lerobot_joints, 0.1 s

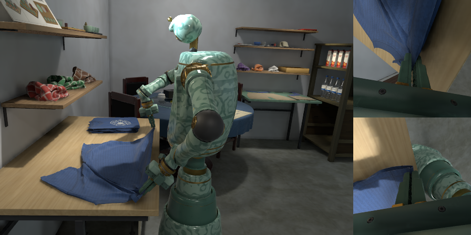R joints 48 72 -74 133 108 -105 3, 236 -293 918, -28 1 -96, -96 0 28, 2. L joints -5 77 -66 132 -16 -66 34, 243 329 834, 66 1 -75, -75 -1 -66, 5. Torso joints 392. Base. Camera 173 1282 1397, -5 -96 -26, -100 4 5
{"right_j1.pos": 48.5, "right_j2.pos": 71.8, "right_j3.pos": -74.3, "right_j4.pos": 132.7, "right_j5.pos": 107.9, "right_j6.pos": -104.7, "right_j7.pos": 2.8, "right_grip.pos": 2, "left_j1.pos": -5.4, "left_j2.pos": 77.2, "left_j3.pos": -66.4, "left_j4.pos": 131.7, "left_j5.pos": -16.0, "left_j6.pos": -66.3, "left_j7.pos": 33.7, "left_grip.pos": 4, "t1.pos": 392.0, "forward.pos": 0.0, "left.pos": 0.0, "turn_left.pos": 0.0}

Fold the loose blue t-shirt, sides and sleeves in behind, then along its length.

{"right_j1.pos": 44.9, "right_j2.pos": 71.1, "right_j3.pos": -75.4, "right_j4.pos": 130.5, "right_j5.pos": 104.3, "right_j6.pos": -101.3, "right_j7.pos": -0.1, "right_grip.pos": 0, "left_j1.pos": -6.0, "left_j2.pos": 76.2, "left_j3.pos": -66.8, "left_j4.pos": 130.4, "left_j5.pos": -17.0, "left_j6.pos": -66.2, "left_j7.pos": 34.3, "left_grip.pos": 0, "t1.pos": 392.0, "forward.pos": 0.0, "left.pos": 0.0, "turn_left.pos": 0.0}
